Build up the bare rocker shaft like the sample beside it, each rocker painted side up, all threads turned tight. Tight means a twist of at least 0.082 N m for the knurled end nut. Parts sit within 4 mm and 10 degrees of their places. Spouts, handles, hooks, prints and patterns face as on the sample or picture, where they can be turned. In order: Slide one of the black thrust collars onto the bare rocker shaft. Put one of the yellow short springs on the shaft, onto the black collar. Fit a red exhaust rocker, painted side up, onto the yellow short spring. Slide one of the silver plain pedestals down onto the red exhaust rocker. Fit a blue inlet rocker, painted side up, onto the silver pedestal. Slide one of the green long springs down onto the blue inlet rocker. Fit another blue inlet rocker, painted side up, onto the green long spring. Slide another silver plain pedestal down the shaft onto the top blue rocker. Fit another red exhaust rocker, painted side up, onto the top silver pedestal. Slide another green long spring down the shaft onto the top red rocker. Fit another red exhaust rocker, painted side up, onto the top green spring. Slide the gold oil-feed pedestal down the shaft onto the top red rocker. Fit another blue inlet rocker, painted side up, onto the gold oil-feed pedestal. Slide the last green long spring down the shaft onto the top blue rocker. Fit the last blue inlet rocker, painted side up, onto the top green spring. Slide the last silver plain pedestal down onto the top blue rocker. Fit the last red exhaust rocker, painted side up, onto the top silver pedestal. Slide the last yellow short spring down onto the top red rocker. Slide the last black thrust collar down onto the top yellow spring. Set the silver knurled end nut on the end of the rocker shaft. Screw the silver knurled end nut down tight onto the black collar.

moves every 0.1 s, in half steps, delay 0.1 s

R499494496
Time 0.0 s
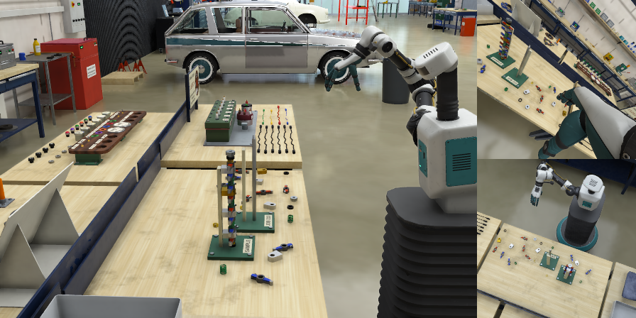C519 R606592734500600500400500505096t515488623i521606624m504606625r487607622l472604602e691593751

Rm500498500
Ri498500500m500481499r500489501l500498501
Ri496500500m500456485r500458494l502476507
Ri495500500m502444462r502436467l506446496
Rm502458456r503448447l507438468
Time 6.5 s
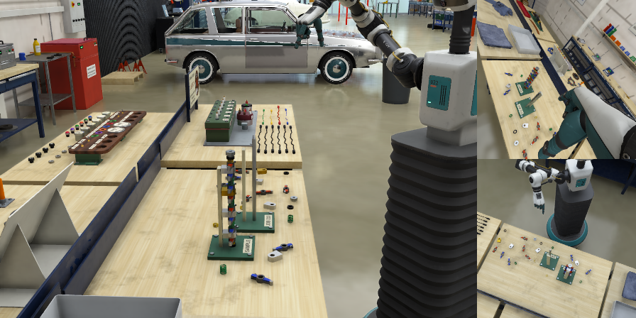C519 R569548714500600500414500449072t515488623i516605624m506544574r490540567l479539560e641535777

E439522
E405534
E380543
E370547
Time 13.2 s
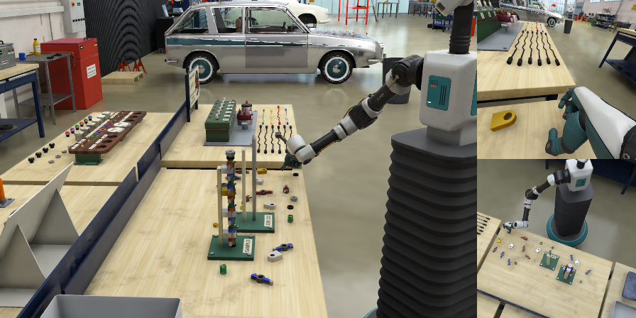C519 R557703809459588526554500584029t516516608i516577609m506544574r490540566l478539559e635627760

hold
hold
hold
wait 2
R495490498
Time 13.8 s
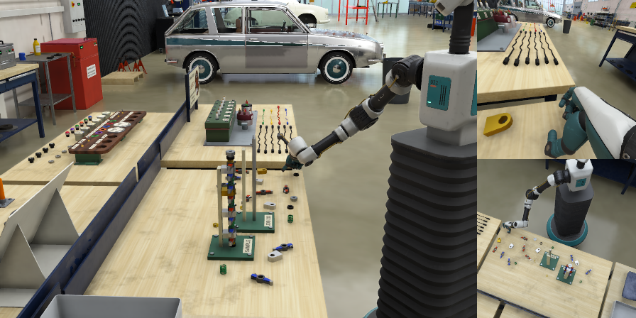C519 R558705810458587526554501584031t516515608i516579608m506544574r490540566l478539560e635627760

R489480496502500499500
R478464495
R466448494
R454430496
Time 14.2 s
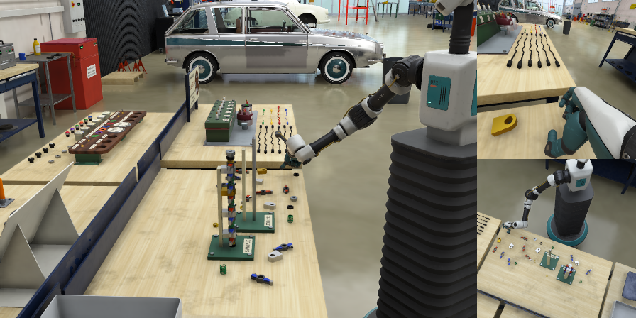C519 R555701810459587527554500584031t516515608i516579608m506544574r490540566l478539560e634626760

R444416494
R439410494
R438408493
R445416494
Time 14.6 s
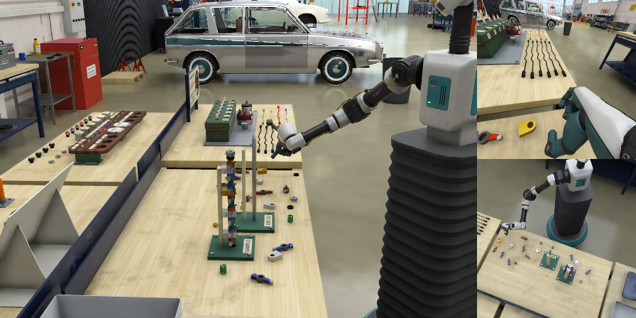C519 R544686809459587527554500584031t516515608i516579608m506544574r490540566l478539560e628620763

R454426494
R464442495
R471452496
R482468495
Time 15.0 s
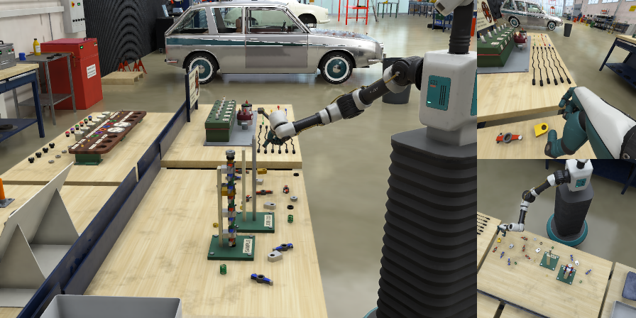C519 R536673809459587527554500584031t516515608i516579608m506544574r490540566l478539560e621616762

R489476496
hold
R499492498
hold
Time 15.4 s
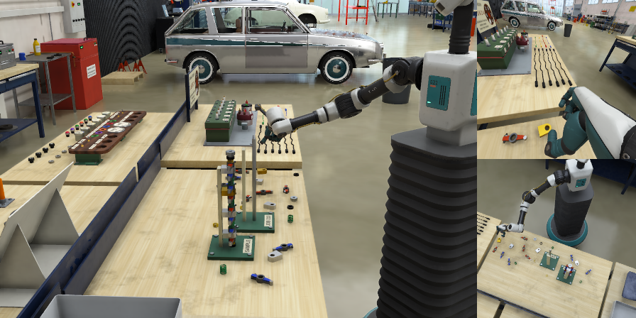C519 R533670808459587527554500584031t516515608i516579608m506544574r490540566l478539560e619615761

hold
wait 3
R505496497
hold
hold
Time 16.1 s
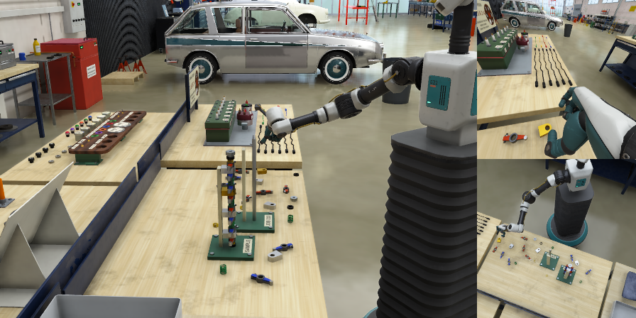C519 R533670808459587527554500584031t516515608i516579608m506544574r490540566l478539560e619615761

hold
R505498491500498500500
R505502484500496500500
R509506469500490500500
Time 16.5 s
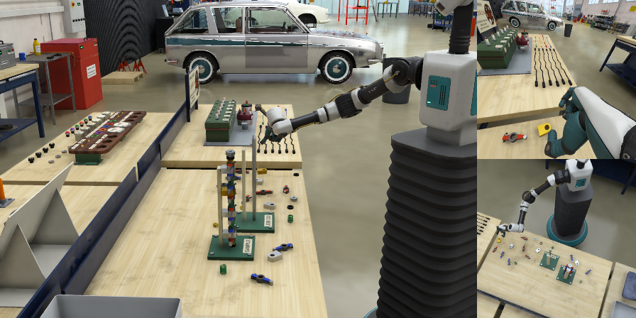C519 R533670808459587527554500584031t516515608i516579608m506544574r490540566l478539560e619615761

R514512455501486502500
R519518435501480502500
R524524421500476500500
R525530405499472498500
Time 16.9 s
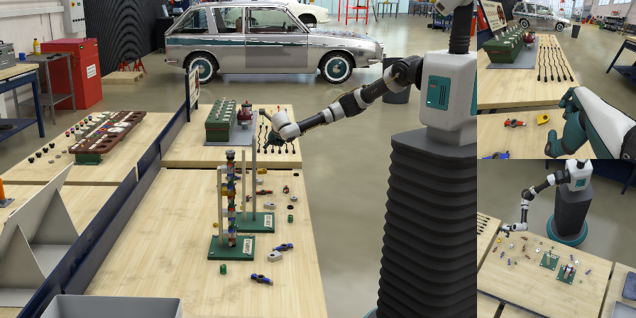C519 R536674798455586523545500589031t516515608i516579608m506544574r490540566l478539560e624615765

R527534397500468500500
R526536391500466500500
R528536390500464500500
R527536388500464500500
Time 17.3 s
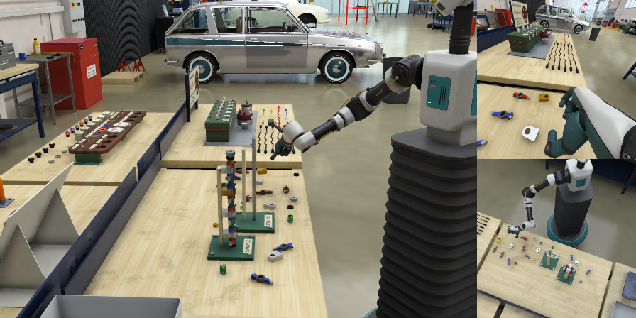C519 R541681778452587513525499597031t516515608i516579608m506544574r490540566l478539560e632619766

R528538390498466501500
R525538389498466501500
R525538389500466500500
R525538389500466500500
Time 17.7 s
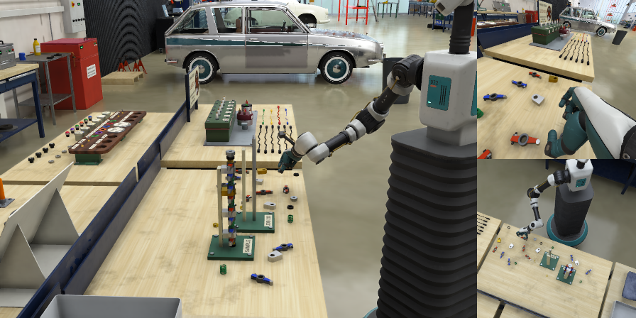C519 R546688757450587501502500600031t516515608i516579608m506544574r490540566l478539560e642631759

R526536391500466500500
R525536394500466500500
R525536396498466501500
R524532403498468501500
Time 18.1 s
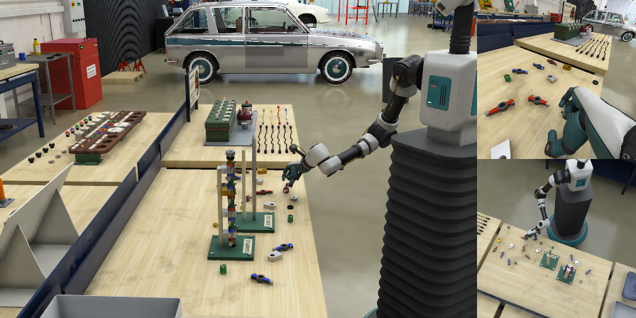C519 R551696735451587490479499598031t516515608i516579608m506544574r490540566l478539560e652642746

R521530412498472501500
R518526424501476502500
R515522435500480500500
R513516449500484500500
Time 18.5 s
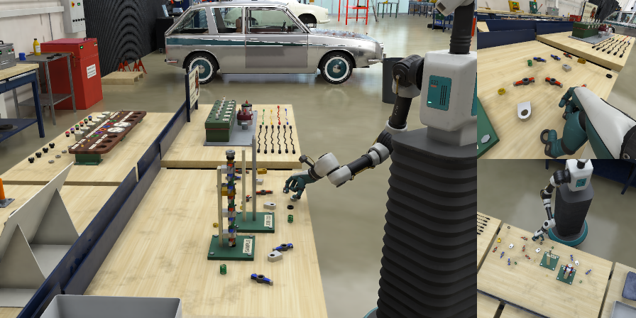C519 R555702719453587482462499593031t516515608i516579608m506544574r490540566l478539560e660648734

R509512460500488500500
R508508471500492500500
R504504480500494500500
R502500490
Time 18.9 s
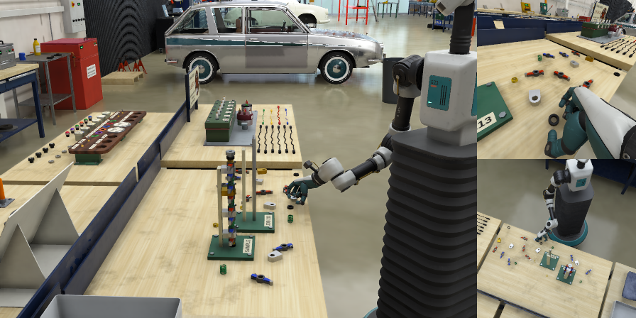C519 R557705712455587478455499589031t516515608i516579608m506544574r490540566l478539560e663650729

hold
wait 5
R497498499
hold
hold
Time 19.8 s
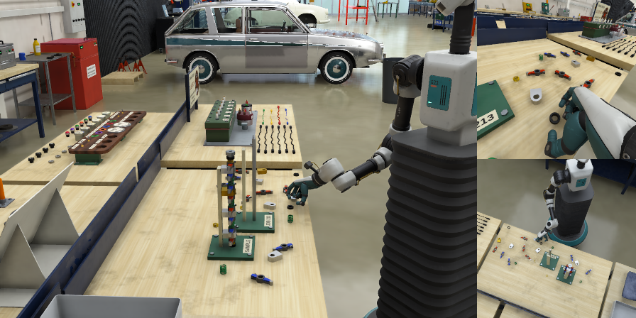C519 R556705711455587478455499589031t516515608i516579608m506544574r490540566l478539560e663650728

hold
R495510503t500504499i500495500
R487522506498500501500t500505499
R485534510
R488536508t501503499i501495500
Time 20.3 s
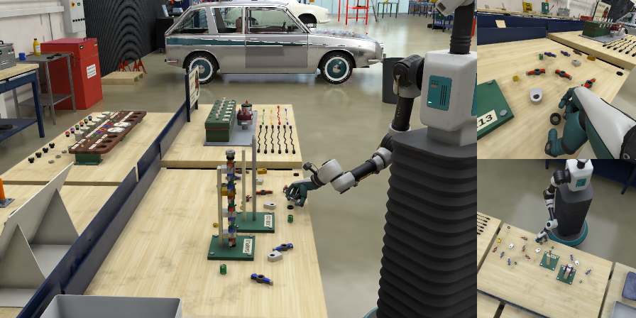C519 R555707712455586477455500589027t516518607i516575608m506544574r490540566l478539560e662650728

R494532505t501504499i501495499
R497520499i501495500
R499508498i500495500
Ri500495500
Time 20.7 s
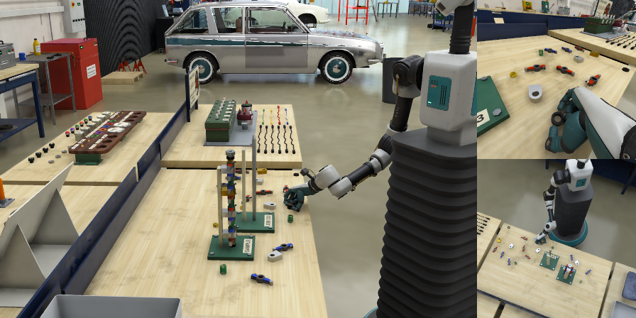C519 R553713713455586477454500589020t517522606i517570607m506544574r490540566l478539560e660651727

R502504499501500497500t500503501
Rt500504500i501495500
Rt500505501
Rt499505500i500496500
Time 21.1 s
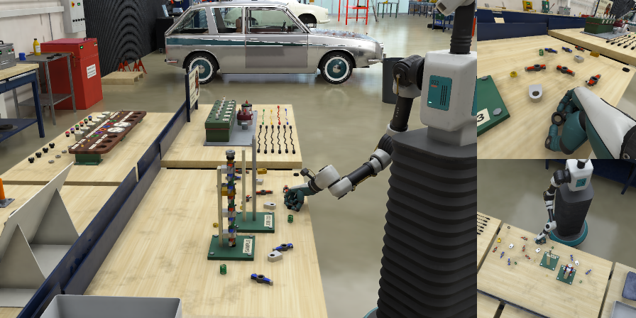C519 R553713713455586477454500589016t518524606i518565607m506544574r490540566l478539560e659651727

R502504499t499500500i499500500
Rt499501499i500499499m500500498r500500498l501500499
Rm500500497r500500497l501500497
R502500499t499502500i500498500m500500497
R502490499m500500497r500500497
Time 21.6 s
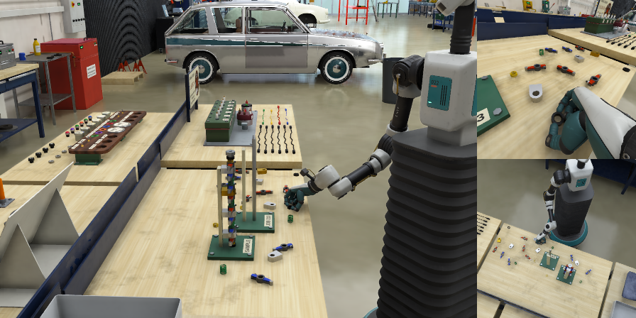C519 R553713713455586477454500589013t518526606i518563607m506544572r490540564l479539558e659651727

R502472499m500500497r500501498l500501498
R499448498
R496424491
R487404482
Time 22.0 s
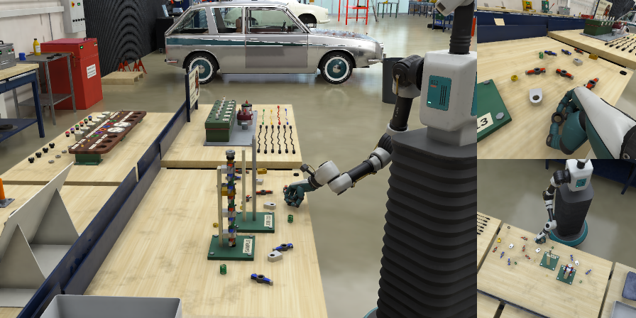C519 R553707713456587477454500589012t517526606i518564608m506544569r490541562l479540555e660650729

R477394471
R469392464
R463392458
R462392454
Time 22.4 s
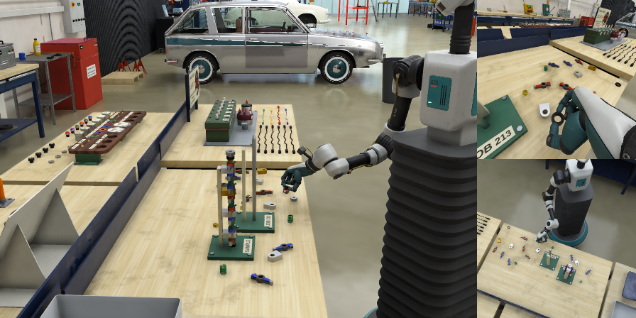C519 R549687708456587477454500589012t517526606i518564608m506544569r490541562l479540555e657650729

R460392451
R460394451
R458394452
R458394452
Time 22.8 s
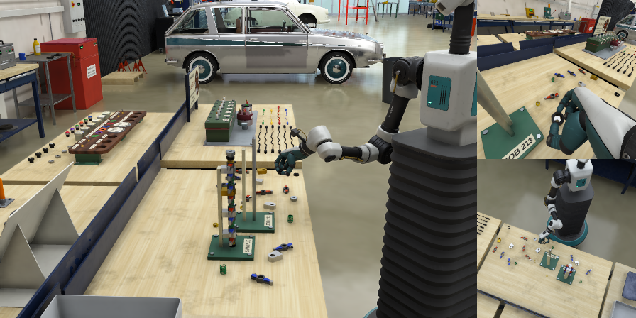C519 R541667699456587477454500589012t517526606i518564608m506544569r490541562l479540555e646651720

R461394452
R461394452
R461396452
R461398452
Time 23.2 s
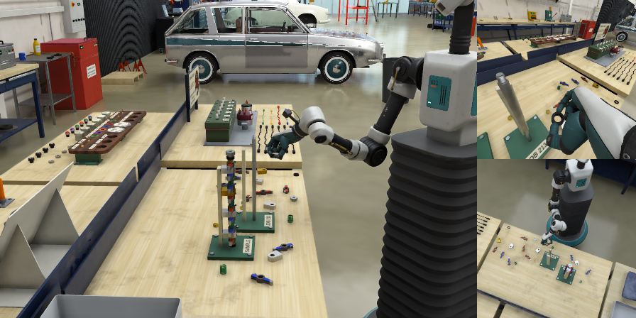C519 R533647690456587477454500589012t517526606i518564608m506544569r490541562l479540555e631649706

R463404456
R467414461
R473428469
R480442474
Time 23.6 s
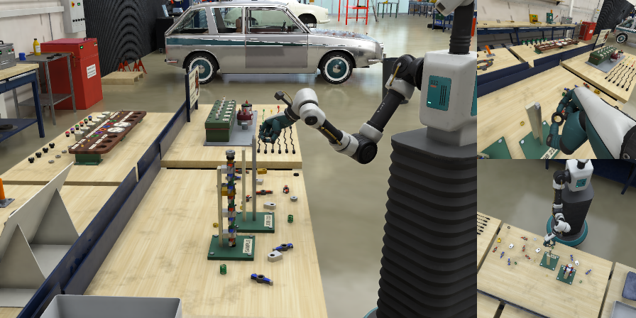C519 R526630682456587477454500589012t517526606i518564608m506544569r490541562l479540555e618641692

R487456482
R493470486
R496482493
hold
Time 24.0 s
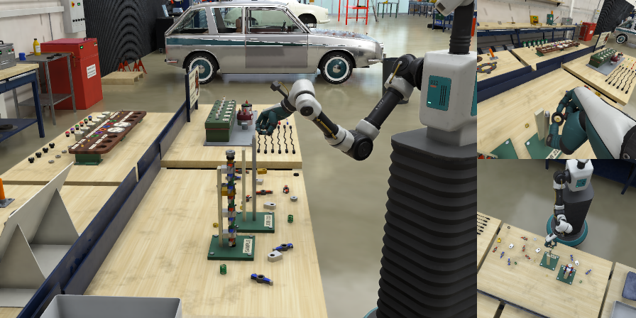C519 R523623679456587477454500589012t517526606i518564608m506544569r490541562l479540555e612636686

hold
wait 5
R504494500
hold
hold
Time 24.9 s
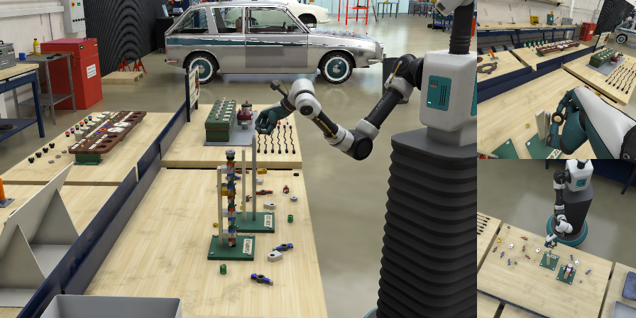C519 R522622679456587477454500589012t517526606i518564608m506544569r490541562l479540555e611635685

Rt501501500r500501499
hold
hold
R495496498501500502500
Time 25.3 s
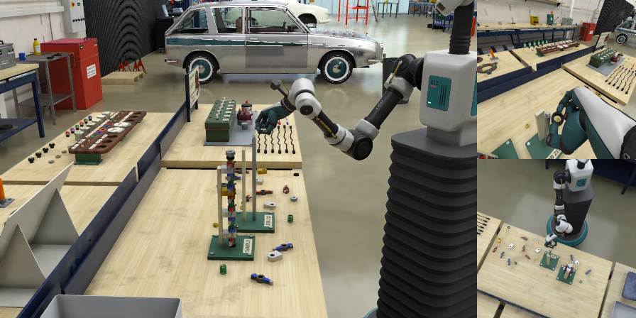C519 R522622679456587477454500589012t518527607i518564608m506544569r490541561l479540555e611635686

R483496497
R471498496
R470500497
R479502497
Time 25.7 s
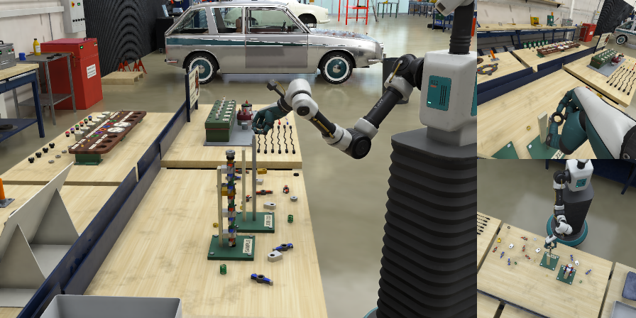C519 R518623678455587477454500589012t518527607i518564608m506544569r490542561l479540555e610634686

R489504496
R499512498
R502516499
R502520499
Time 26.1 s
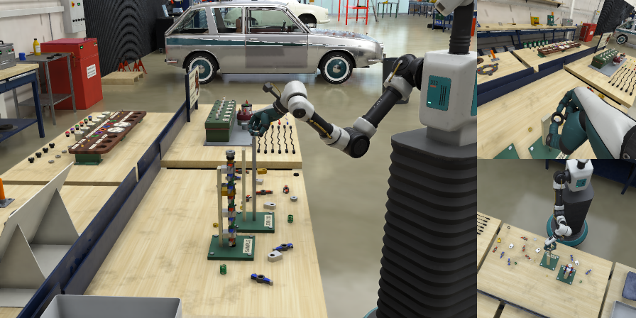C519 R516625678455587477454500589012t518527607i518564608m506544569r490542561l479540555e608633686

R502520499
R504524498
R504534498
R504550500
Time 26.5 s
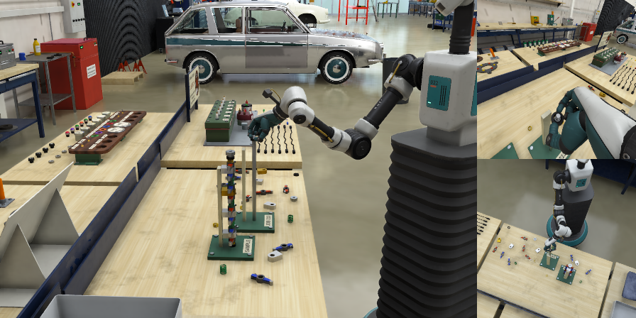C519 R516630678455586477454500589012t518527607i518564608m506544569r490542561l479540555e610635687

R503564501
R504586500
R504598498
R504606498
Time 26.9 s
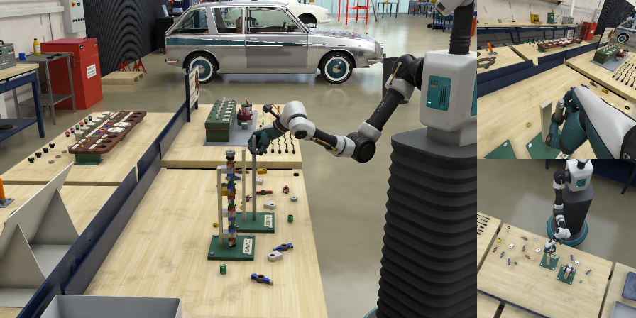C519 R516644678455587477454500589012t518527607i518564608m506544569r490542561l479540555e615639689

R502608499
R502610499
R504610498
R504608500
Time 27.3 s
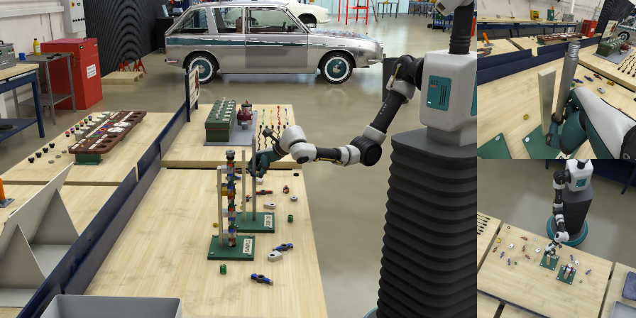C519 R516666678455587477454500589012t518527607i518564608m506544569r490542561l479540555e622644692

R504608500
R503608501
R502608499
R502598499
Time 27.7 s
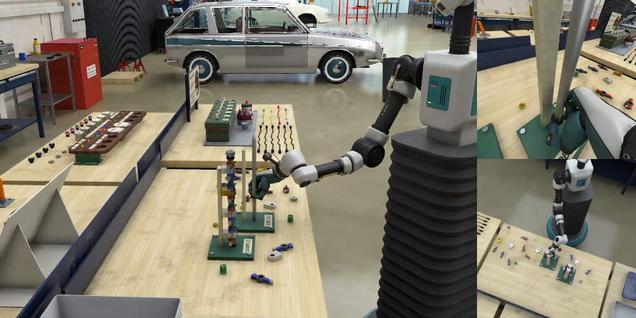C519 R516688678455587478454500589012t518527607i518564608m506544569r490542561l479540555e625645693

R504586498
R504572498
R504556498
R502538499
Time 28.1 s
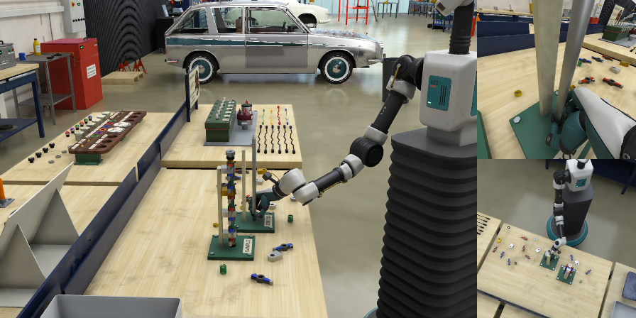C519 R516705678455586477454500589012t518527607i518564608m506544569r490542561l479540555e623644691

R503522501
R502508499
hold
hold
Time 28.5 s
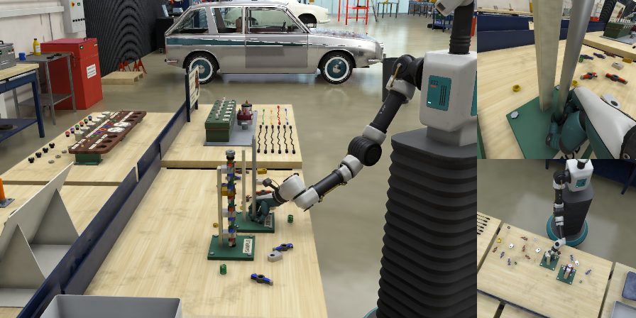C519 R516709678455586477454500589012t518527607i518564608m506544569r490542561l479540555e621643690

Ri500498499
Ri500499500
Rt500499500i500501500
Rt500496500i500503500
Rt499494501i499505500
Rt497489501i498513499m500500503r500500502l500500502
Rt497489500i498514499m500500504r500499503
R503498501t496490499i499509499m500500504r500498503
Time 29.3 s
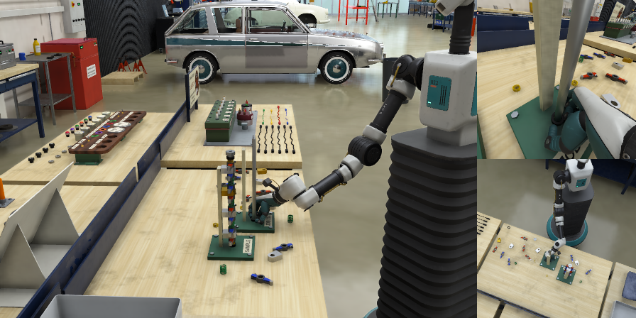C519 R516709678455586477454500589021t518521607i517570608m506544569r490542561l479540556e621643690

Ri500501500m500500503r500499503l500500502
R508496503
R516492505i500498501r500500502
R531486514t498499498l500499501
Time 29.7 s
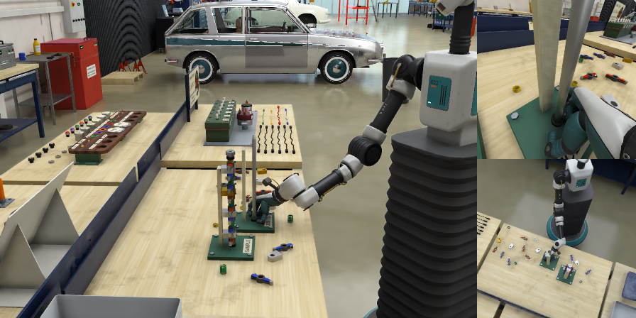C519 R516709678455586477454500589032t516513608i516578607m506543574r490540565l478540558e621643690

R541480520i500499500
R539474521500498500500t501503499l501499501
R527468518t502504499
R512466512500496500500
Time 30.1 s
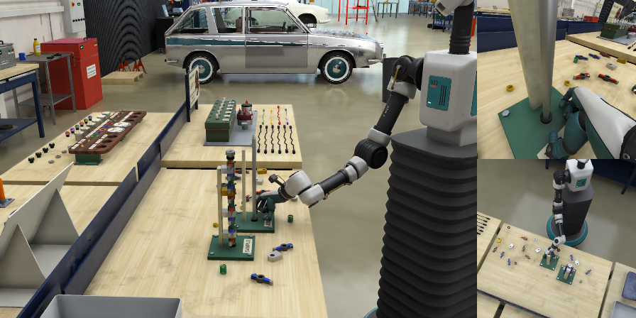C519 R522706681455587477454500589031t514514607i516576607m506543574r490540566l478539559e630648695

R504470509
R500478504
hold
hold
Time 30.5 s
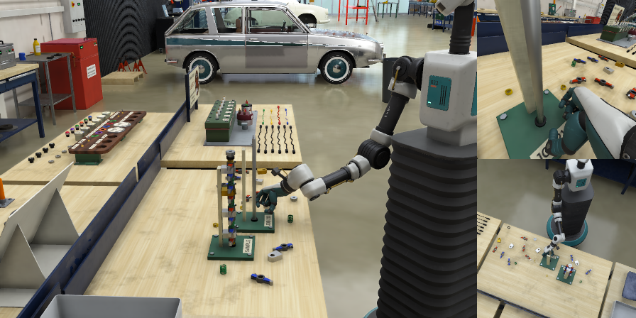C519 R524701683456587476453500588027t516518606i516576607m506543574r490540566l479539560e632649698

hold
hold
hold
R500496500
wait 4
Rt501498504i499503506
Rt502491512i498512514
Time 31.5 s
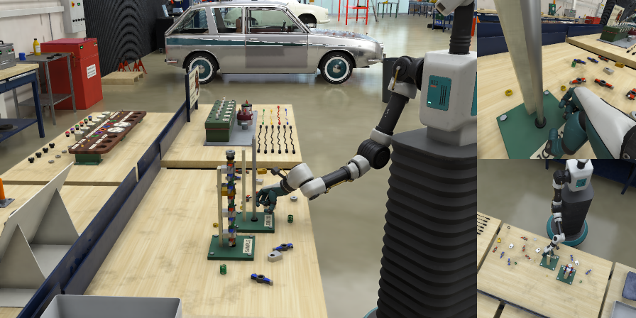C519 R523701684456587476453500588027t516518606i516576607m506543574r490540566l479539560e632649698

Rt501481517i499523516
Rt497475512i500524509
Rt499480505i501515503
Ri501506500
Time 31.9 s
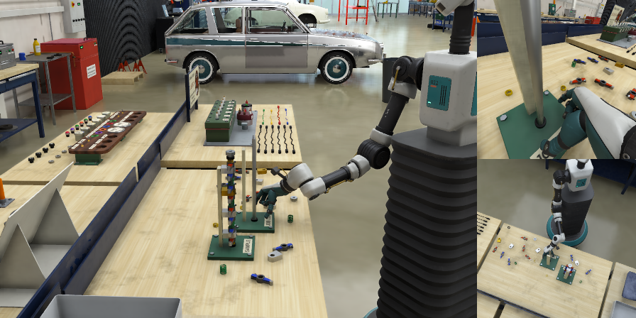C519 R523701684456587476453500588062t515495624i515602624m506543574r490540566l479539560e632649698

Rt500495499
hold
R500498500t499509501i500495502
R498496505501498502500t500516501i500488501
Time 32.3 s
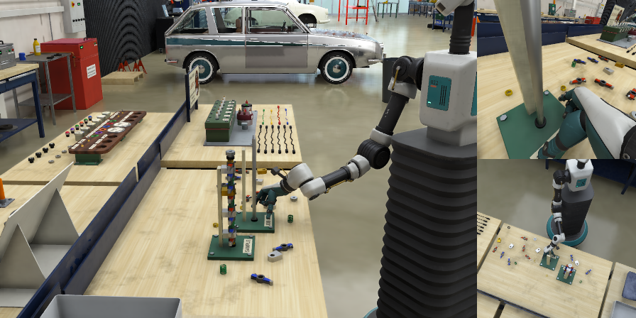C519 R523701684456587476453500588071t515488623i515605624m506543574r490540566l479539560e632649698

R495496512501496502500t500516501
R490496525500492500500t500512500i500488500
R483496537500488500500t500513500i500488500
R474496555500482500500t500508500i500487500
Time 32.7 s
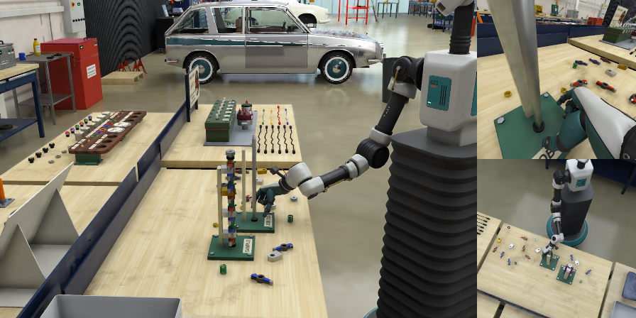C519 R522701687457587475450500586046t515506624i515590625m506543574r490540566l479539560e632649700

R468496565500478500500t500507500i500488500
R465494573500476500500t500504500i500495500
R465494573500476500500i500496500
R469494564500478500500t500502500
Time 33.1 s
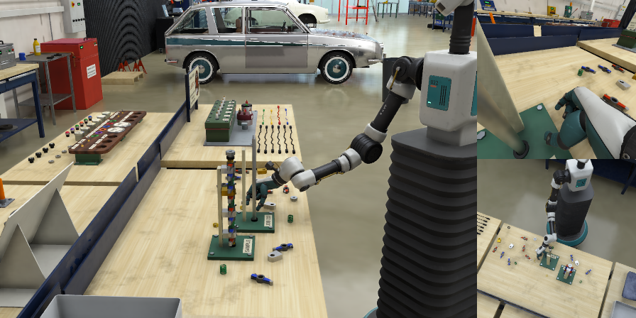C519 R515701699461587469438500578030t515515624i515578625m506543574r490540566l479539560e628647711

R473496558501482502500i500496500
R480496546501486502500t500503500i500495500m500500498r500500498l500500498
R484496535500488500500t500502500i500498500m500501500r500500499l500500499
R489494523500492500500t500501500i500502500m500500501r500501500l500500501
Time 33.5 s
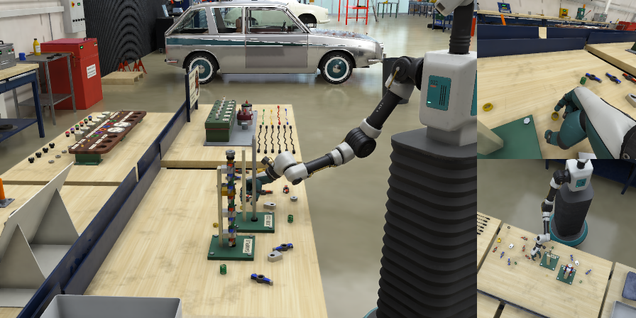C519 R510701710464586464429499570026t515517624i515573625m506543573r490540565l479539559e624644720

R494496514500496500500r500500501l500500501
R498496505500498500500
hold
R502496499
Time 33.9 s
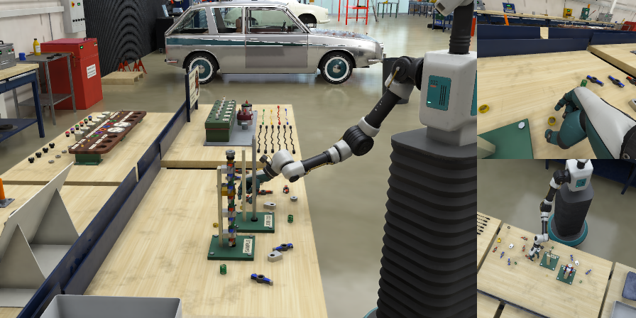C519 R509700712466586463426500568027t515518624i515576625m506543574r490540566l479539560e622642722

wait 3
R497508499t500505500i500495500
R492518502
R487530502t500505500i500495500
R487532502t500504500i500495500
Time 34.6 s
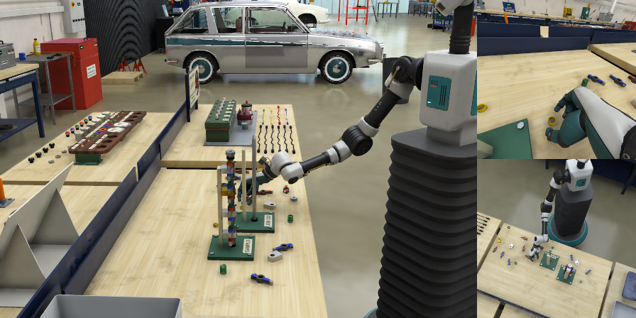C519 R507703713466586463426500568021t516522624i515572625m506543574r490540566l479539560e621642721

R494526501502502499500t499504500i499495500
R499514498t499504500i499495500
R502506499t500504500i500495500
R504500498t500505500i500494500
